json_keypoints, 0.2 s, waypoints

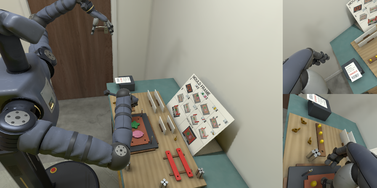R 488 93 118, 1 3 -100, 53 85 3, 27, tips 15 26 124, 24 68 125, 6 68 125, -10 40 66, -21 40 59. L 385 451 450, 0 0 -100, -100 0 0, 96, tips 15 12 123, 21 -106 124, 4 -106 125, -13 -107 122, -28 -104 102. Base. Camera 328 -667 847, 23 75 -62, 97 -24 7
{"right": {"points": [486.6, 89.2, 237.8, 475.5, 72.9, 117.1, 500.5, 113.2, 118.7], "thumb": [14.9, 25.6, 124.2], "index": [23.7, 68.0, 125.1], "middle": [5.7, 68.1, 125.0], "ring": [-9.8, 40.3, 65.9], "little": [-21.1, 39.6, 59.3]}, "left": {"points": [384.6, 450.9, 570.2, 326.7, 450.9, 450.1, 442.7, 451.0, 450.2], "thumb": [15.0, 12.0, 123.1], "index": [21.1, -105.6, 124.2], "middle": [4.0, -106.2, 125.3], "ring": [-12.6, -106.9, 121.5], "little": [-28.2, -104.4, 102.2]}, "base": [0.0, 0.0, 0.000]}

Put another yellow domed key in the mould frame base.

{"right": {"points": [499.1, 125.4, 251.4, 487.3, 109.6, 130.7, 513.8, 148.9, 132.2], "thumb": [14.8, 25.2, 124.3], "index": [23.8, 68.4, 125.2], "middle": [5.7, 68.5, 125.0], "ring": [-9.8, 40.1, 65.5], "little": [-20.8, 39.6, 59.4]}, "left": {"points": [384.8, 451.5, 569.9, 326.9, 451.5, 449.8, 442.9, 451.6, 449.9]}}
